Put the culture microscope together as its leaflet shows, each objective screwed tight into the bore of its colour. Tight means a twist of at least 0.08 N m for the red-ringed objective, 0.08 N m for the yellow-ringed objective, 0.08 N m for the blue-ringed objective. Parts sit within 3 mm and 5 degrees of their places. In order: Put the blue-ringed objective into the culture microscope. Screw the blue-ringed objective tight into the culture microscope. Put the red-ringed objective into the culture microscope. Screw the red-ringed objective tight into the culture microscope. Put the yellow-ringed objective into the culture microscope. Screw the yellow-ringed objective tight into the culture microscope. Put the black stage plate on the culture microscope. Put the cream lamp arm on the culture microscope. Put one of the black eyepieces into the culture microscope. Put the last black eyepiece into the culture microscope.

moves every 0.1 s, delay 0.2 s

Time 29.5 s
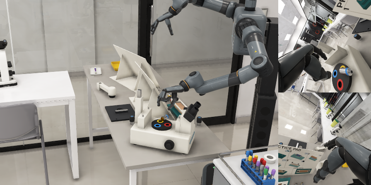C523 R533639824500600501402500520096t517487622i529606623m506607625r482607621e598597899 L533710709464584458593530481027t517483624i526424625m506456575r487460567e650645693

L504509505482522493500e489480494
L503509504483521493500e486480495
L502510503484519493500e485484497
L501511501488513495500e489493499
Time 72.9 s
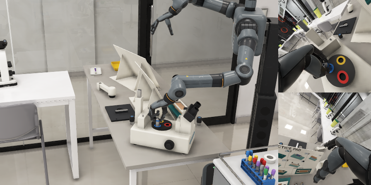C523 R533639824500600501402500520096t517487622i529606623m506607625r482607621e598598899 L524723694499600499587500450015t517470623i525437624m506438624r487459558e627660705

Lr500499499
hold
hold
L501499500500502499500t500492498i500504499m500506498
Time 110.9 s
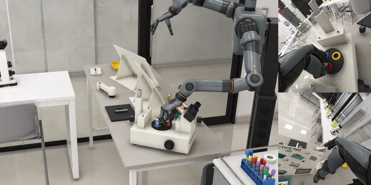C523 R533639824500600501402500520096t517487622i529606623m506607625r482607621e598597899 L537727697501600500599499514016t518469623i525437624m506437624r487460561e649668708

L501501499500548500500
L501500499500550500500t499491497r500499498
L501499500501543500500t500495499i500504499m500504499r500499500
L500499500502530500500t501500500i500499500m500499500r500500501
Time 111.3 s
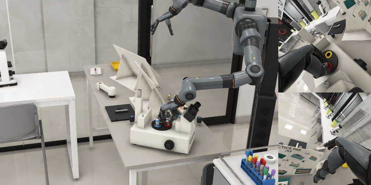C523 R533639824500600501402500520096t517487622i529606623m506607625r482607621e598597899 L537727696500600499584499446015t518469623i525436624m506438625r487460559e638658701

L501499500501512500500t501500500i500498500
L501499500500494500500t500501500i500497500m500498500
L501500500500476499500t500502500i500498500m500498500
L502500501500461499500t500503500i500497500m500497500
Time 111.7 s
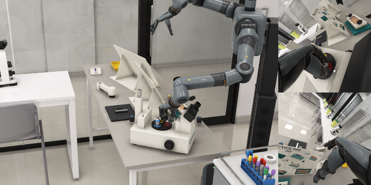C523 R533639824500600501402500520096t517487622i529606623m506607625r482607621e598597899 L537726696500600500564500423019t518471623i525434624m506436625r487460559e632658702

L501500501500453499500t499504500i500496500m500494499r500500503e539515505
L500499501500452500500t499504500i500496500m500494499r500500505e534525516
L499499501499452501500r500500506
L497498498499449500500i500500501m500497500
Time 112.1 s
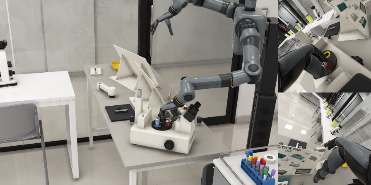C523 R534639824500600501402500520096t517487622i529606623m506607625r482607621e598598899 L538727697502600501597499475027t517475623i526430624m506431624r487460562e646663704

L495500494499445500500i500501500r500500503e500542543
L495502494500443499500i500501500m500499500
L496502498500443499500t500498500i500503499m500502500
L498499501499445499500t500496500i500505500m500508500
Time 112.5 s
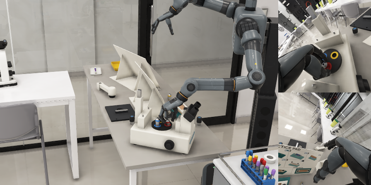C523 R533639824500600501402500520096t517487622i529606623m506607625r482607621e598598899 L537727697501600501586499551030t517476623i526430625m506428624r487460566e648679720

L499498504498449499500i500504500m500510500
L499498503498461499500t500501500i500503500m500505500
L499499501499476499500i500504500m500504500
L499501499500495500500t500499500i500501500m500501499e495499500
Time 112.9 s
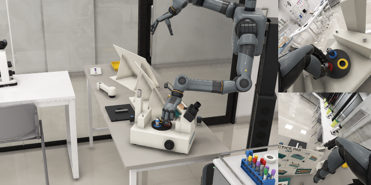C523 R533639825500600501402500520096t517487622i529606623m506607625r482607621e598597899 L537726697500600500532500595021t517473623i525434624m506435625r487460567e634686735

L500501499500512500500t500493499i500502500m500504499r500500499
L502499500500531500500t501488498i500503499m500505498r500500497
L502499501500545501500t501489497i500504499m500505498
L502499500500553501500t500489497m500506498r500500497e536482462
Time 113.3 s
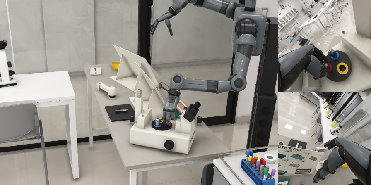C523 R533639824500600501402500520096t517487622i529606623m506607625r482607621e598597899 L537727697501600500545499589018t518471623i525437624m506437624r487460566e638685732

L502499499500556501500i500505498m500506497r500500497
L502499499501555501500t500489497i499507498m500508497r500500497
L502499499501553501500r500500497
L502499499501551501500r500500497
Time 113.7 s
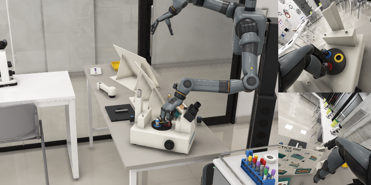C523 R533639824500600501402500520096t517487622i529606623m506607625r482607621e598597899 L537727697501600500592499539016t518469623i525436624m506437624r487460562e649675715

L502499500501548501500t499489497
L501501500501548500500t498491497i499510497r500499498e474475482
L501500500500549500500
L501499501501545501500
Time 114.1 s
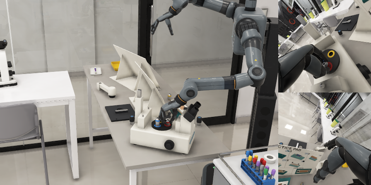C523 R533639824500600501402500520096t517487622i529606623m506607625r482607621e598598899 L537727696500600500594500467015t518468623i525435625m506437625r487460559e643660701

L501499500501532501500t501490497i499507498r500499499
L501498500501517500500
L501498500501507499500
Lt502489497r500499499
